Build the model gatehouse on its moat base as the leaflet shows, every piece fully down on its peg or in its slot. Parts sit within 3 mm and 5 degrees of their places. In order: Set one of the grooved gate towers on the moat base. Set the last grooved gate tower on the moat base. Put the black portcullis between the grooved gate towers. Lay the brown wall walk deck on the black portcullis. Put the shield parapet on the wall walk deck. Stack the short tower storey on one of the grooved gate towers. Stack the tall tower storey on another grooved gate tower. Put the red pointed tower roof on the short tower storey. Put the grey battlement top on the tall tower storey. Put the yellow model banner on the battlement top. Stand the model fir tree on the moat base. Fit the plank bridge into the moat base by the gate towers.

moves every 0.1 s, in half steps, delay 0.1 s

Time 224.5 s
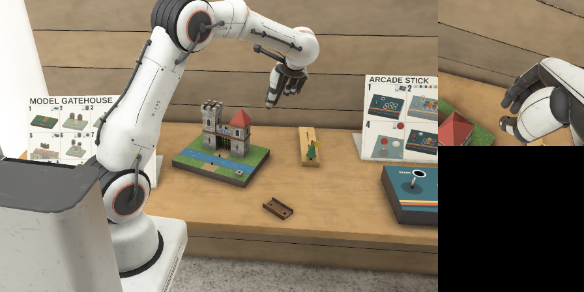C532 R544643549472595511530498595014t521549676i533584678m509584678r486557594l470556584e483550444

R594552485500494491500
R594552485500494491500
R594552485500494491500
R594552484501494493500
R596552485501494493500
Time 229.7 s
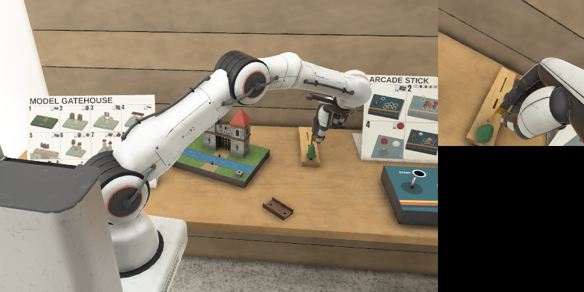C532 R584673544485599507516496599000t521556676i533575677m508575677r486561580l469559572e510581453

hold
hold
R499484498
R497464499
R489442501500502500500
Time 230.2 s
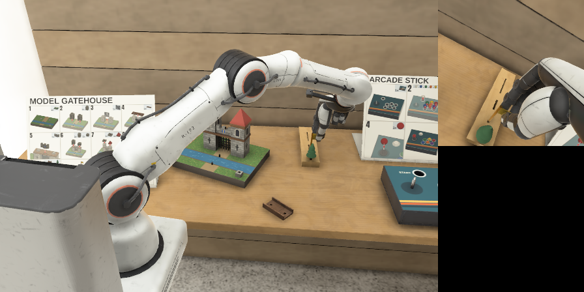C532 R583669544485599507516496599000t521556676i533575677m508575677r486561580l469559572e510579452

R472436502500506500500
R443436506500508500500
R416438510500508500500
R400444513499510498500
R399450511499510498500
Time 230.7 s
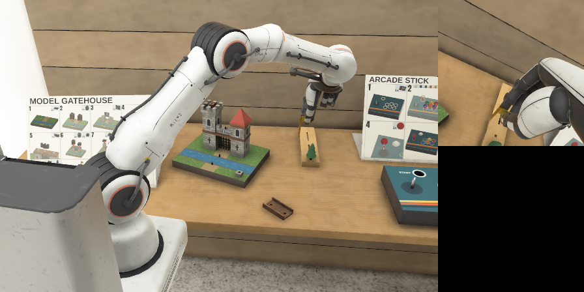C532 R567652547486599509524495597000t521556676i533575677m508575677r486561580l469559572e495559448

R399452511500510500500
R400452513500508500500
R397452514500508500500
R396452512498510501500
R398452512498510501500
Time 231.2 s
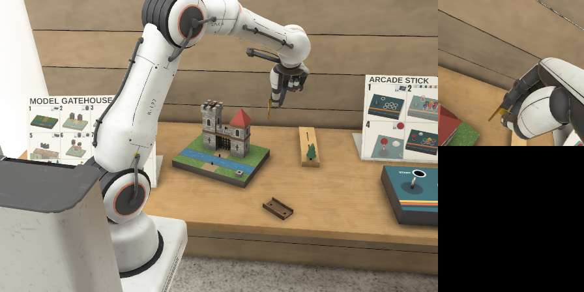C532 R542641550488599510533494594000t521556676i533575677m508575677r486561580l469559572e478546442

R398452513500508500500
R400454513500508500500
R400454513498510501500
R398452512498510501500
R400456513500508500500
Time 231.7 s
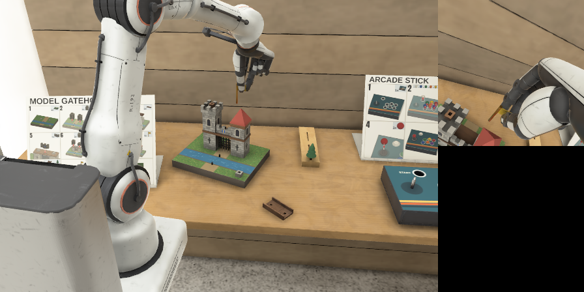C532 R512626553490599511543494590000t521556676i533575677m508575677r486561580l469559572e456536430

R407470512501508502500t500512496i499495498m500494497
R421490510499508503500
R454518506499506503500
R484536503
R499534498
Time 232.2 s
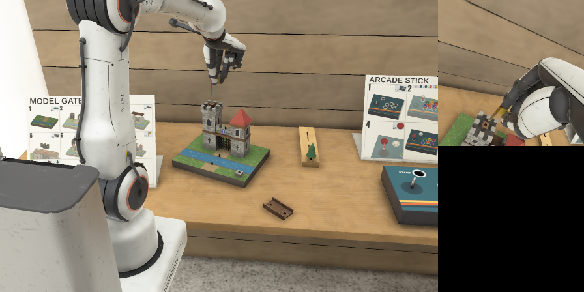C532 R496624555491599512548494587000t521556676i533575677m509575677r486561580l469559572e450534425

hold
hold
hold
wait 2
R502502499
hold
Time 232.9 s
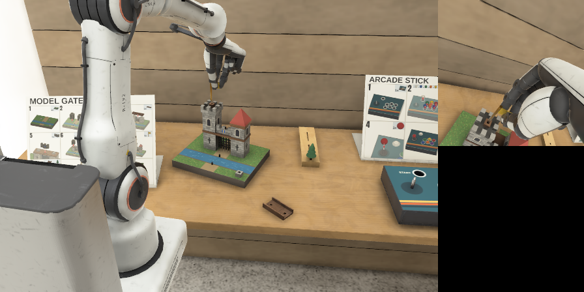C532 R496627555490599512548494588000t521556676i533575677m509575677r486561580l469559572e451534426

R502502499
hold
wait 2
R499510498501502497500
R499516498
R499514498
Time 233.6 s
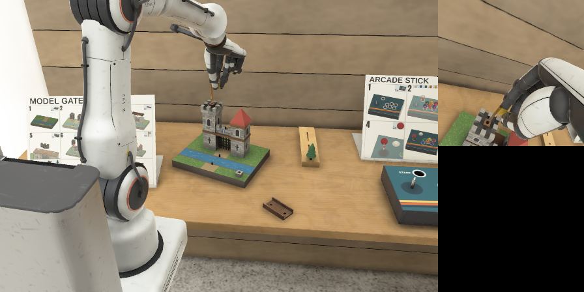C532 R496628555491599512548494587000t521556676i533575677m509575677r486561580l469559572e451534426

R499510498
R499510498
R500510500
R500508500
hold
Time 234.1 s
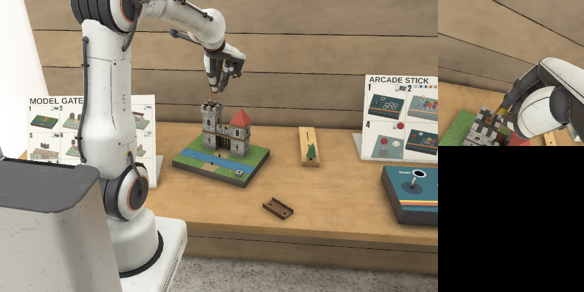C532 R496630555491599513549493587000t521556676i533575677m509575677r486561580l469559572e451534427

hold
hold
R501506497
R501512497
R500516500
R500516500
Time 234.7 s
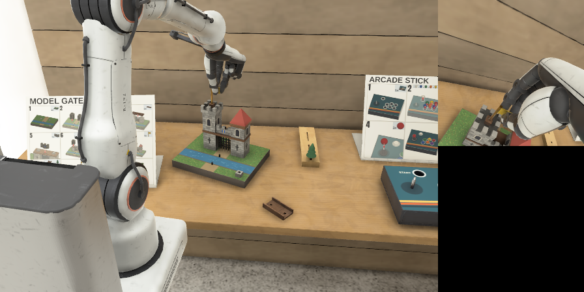C532 R496632555491599513549493587000t521556676i533575677m509575677r486561580l469559572e452535427

hold
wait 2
Rt500509497i499496499m500495498
Rt500503499i500499500m500498499
Rt500499500i500501500m500501500
Rt500499500
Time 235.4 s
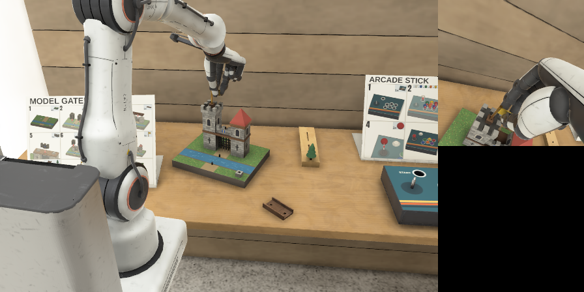C532 R496633555491599513549493587000t521555676i533575678m509575678r486561580l469559572e452535428

Rt500498500i500502500m500502500
Rt500498500i500503500m500503500
Rt500494500i500507500m500507500r500499502l500499502
Ri500507500m500508500r500500505
Ri500506500r500497508l501497507
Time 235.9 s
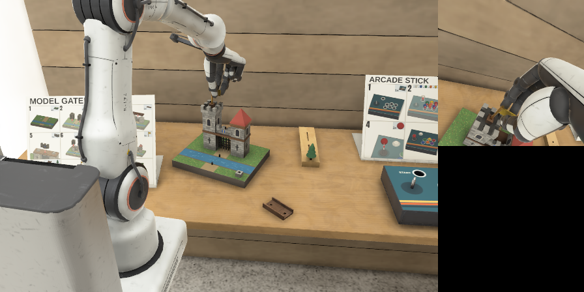C532 R496634555491599512549493587010t521550676i533581678m509581677r486560581l469559573e452535428

Rr500499504l501499504
Rr500496506l502497505
Rt500499501r500498505l501498504
hold
Rr500500503l500500502
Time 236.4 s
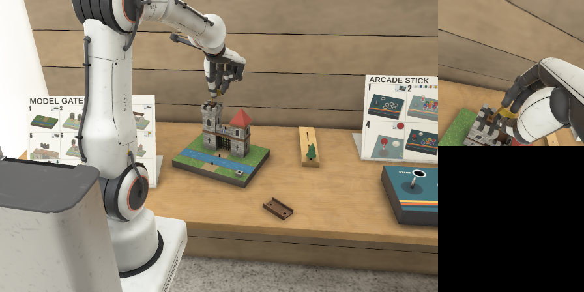C532 R496634555491599513549493587017t521547676i533585678m509585678r486556591l470554582e452535428

Rr500500502l500501502
R499500498
R501486497l500501502
R503472497
R511458495
R523460492499502498500t501497500i500503501m500503501
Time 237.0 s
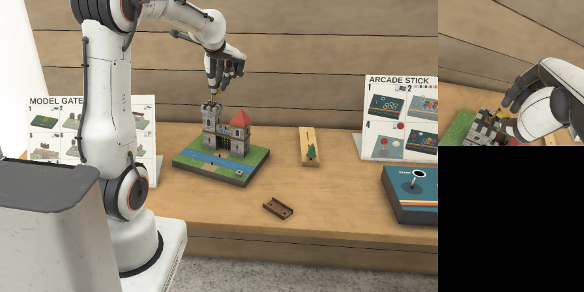C532 R497628555491599513549493587017t521547677i533586678m509585678r486557594l469556585e451534426

R555482486497504497500t501492500i500508501m500509501
R582514478497504497500t500487500i500513500m500514500
R596534474497504497500t500488500i500512500m500512500
R596536474497504497500
R598538473497504497500m500502500
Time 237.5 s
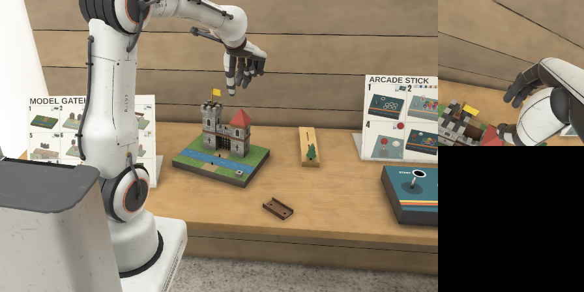C532 R515629550494599510551494586045t521533677i533600678m509600678r486557594l469556585e454535428

R596536474497504497500
R596536474497506497500
R597536476498506495500
R596536474498504495500
R596538474496504495500
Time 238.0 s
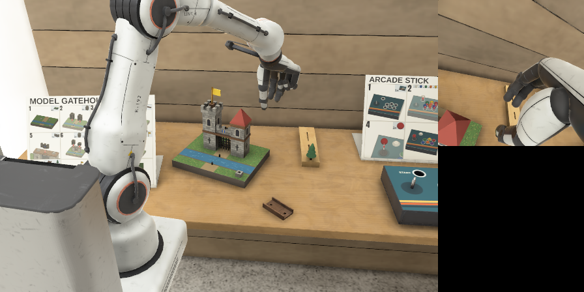C532 R542639543496600507554496584048t521532677i533601678m509601678r486557594l469556585e465539435

R594536475496506495500
R596536474498506495500
R596538474498506495500
R592544475
R579558479498504496500
